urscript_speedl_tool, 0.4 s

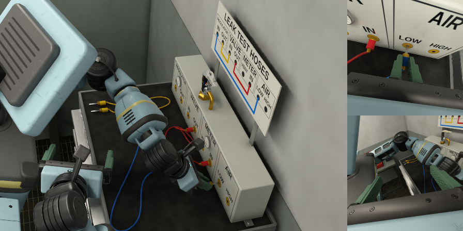R -131 729 663, 1 29 96, 100 5 -2, 110. L 184 1019 842, 68 71 20, 28 0 -96, 13. Camera 1072, 6 67 74, 100 -9 0

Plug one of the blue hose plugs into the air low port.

speedl(in_tool([0.000, 0.000, 0.000, 0.00, 0.00, 0.00]), a=5) # right
rq_move(0) # right
speedl(in_tool([0.033, -0.005, 0.031, 0.00, 0.02, 0.00]), a=5) # left
rq_move(254) # left
